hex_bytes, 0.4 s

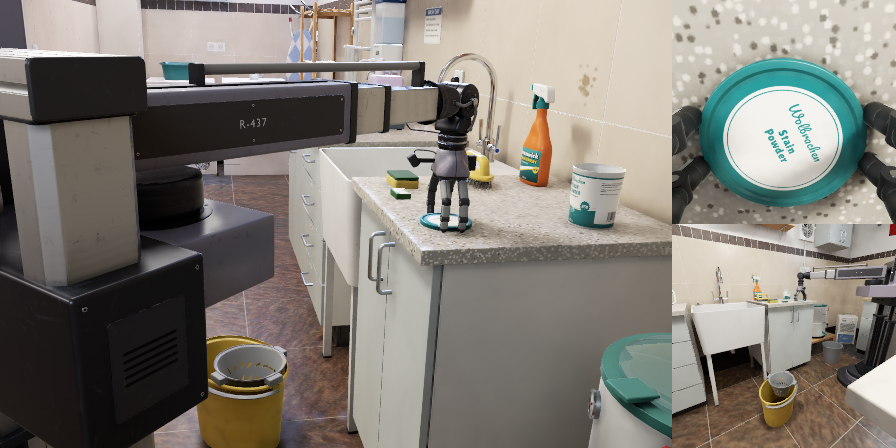R 243 357 1230, 0 100 0, -8 0 100, 99, tips 19 -59 147, 18 57 147, -18 58 147, -18 -59 146. Camera 1251, 1 29 96, 100 -3 0

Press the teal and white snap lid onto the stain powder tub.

7FA8017D380080080053D800800800800800800800800800800800800
